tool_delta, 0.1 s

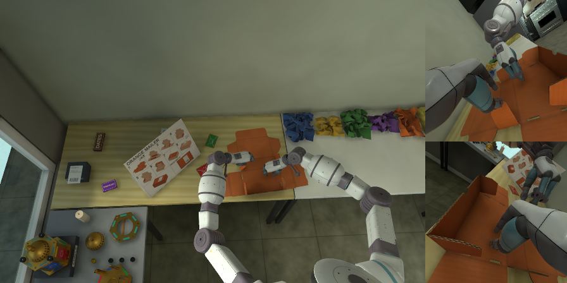R 332 1754 712, -1 100 -1, -100 -1 1, 9, tips 22 37 153, 23 79 155, 8 55 93. L 191 1685 764, 37 91 20, -88 41 -25, 12, tips 23 -36 153, 23 -83 155, 9 -54 92. Base. Camera 2578, -1 88 47, 100 1 0

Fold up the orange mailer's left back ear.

R502498515500501500505t500496501i499502500m500500500 L502490521498500500504t499504501i500500500m500500500 B500500500
